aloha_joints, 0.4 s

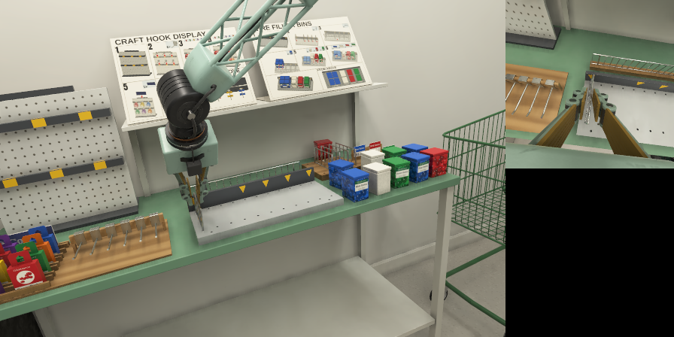R joints -66 64 62 135 -48 -85, 630 928 105, 57 1 -82, 1 -100 0, 16. Torso joints 151. Base. Camera -180 981 425, 91 -26 -32, -31 -94 -12
[-1.157, 1.120, 1.079, 2.359, -0.833, -1.484, 0.09, 0.151, 0.000, 0.000, 0.000]

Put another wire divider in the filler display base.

[-1.139, 1.053, 1.150, 2.360, -0.823, -1.497, 0.09, 0.152, 0.000, 0.000, 0.000]
